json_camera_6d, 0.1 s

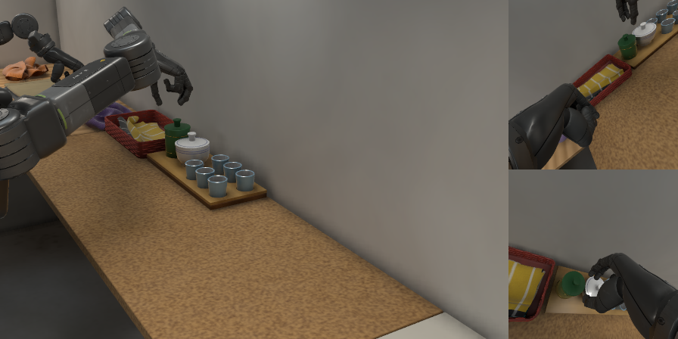R -217 -179 1677, 0 92 38, 98 -8 19, 39, tips 15 20 124, 23 74 126, 7 74 125, -10 41 66, -21 39 59. L -505 -206 1818, 4 96 26, -94 12 -32, 0, tips 21 -44 81, 17 -48 125, 6 -43 74, -10 -40 66, -22 -39 60. Base. Camera 602, 0 -94 -35
{"right": {"position": [-0.217, -0.179, 1.677], "rotation": [-0.201, -0.373, 0.906, 0.980, -0.075, 0.186], "gripper": 0.039, "thumb": [0.015, 0.020, 0.124], "index": [0.023, 0.074, 0.126], "middle": [0.007, 0.074, 0.125], "ring": [-0.010, 0.041, 0.066], "little": [-0.021, 0.039, 0.059]}, "left": {"position": [-0.505, -0.206, 1.818], "rotation": [0.340, 0.232, -0.911, -0.940, 0.122, -0.319], "gripper": 0.000, "thumb": [0.021, -0.044, 0.081], "index": [0.017, -0.048, 0.125], "middle": [0.006, -0.043, 0.074], "ring": [-0.010, -0.040, 0.066], "little": [-0.022, -0.039, 0.060]}, "base": [0.000, 0.000, 0.000]}

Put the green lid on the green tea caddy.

{"right": {"position": [-0.222, -0.177, 1.657], "rotation": [-0.192, -0.380, 0.905, 0.981, -0.072, 0.178], "gripper": 0.062, "thumb": [0.015, 0.006, 0.124], "index": [0.024, 0.087, 0.125], "middle": [0.007, 0.087, 0.125], "ring": [-0.010, 0.041, 0.065], "little": [-0.021, 0.039, 0.059]}, "left": {"position": [-0.505, -0.206, 1.818], "rotation": [0.340, 0.233, -0.911, -0.940, 0.122, -0.319], "gripper": 0.000, "thumb": [0.021, -0.044, 0.081], "index": [0.017, -0.048, 0.124], "middle": [0.006, -0.043, 0.074], "ring": [-0.010, -0.040, 0.066], "little": [-0.022, -0.039, 0.059]}, "base": [0.000, 0.000, 0.000]}
